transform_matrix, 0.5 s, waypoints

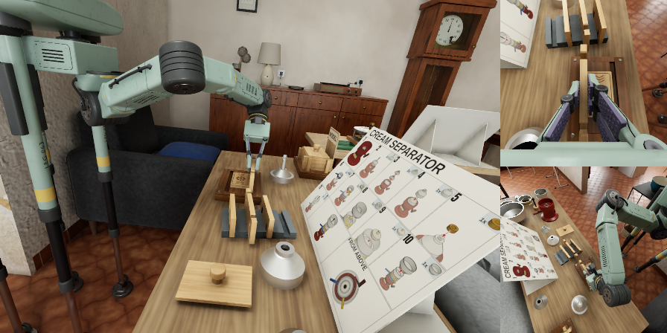R 701 -19 88, 0 -63 -78, -100 0 0, 11. Base. Camera 692 -746 368, 0 93 -37, 99 4 10
matrix: 0.003 -1.000 -0.001 0.701 -0.776 -0.002 -0.631 -0.019 0.631 0.003 -0.776 0.088; gripper: 0.011
base: 0.000 0.000 0.000

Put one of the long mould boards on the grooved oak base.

matrix: 0.001 -1.000 -0.003 0.701 -0.776 0.001 -0.630 -0.021 0.630 0.003 -0.776 0.080; gripper: 0.000
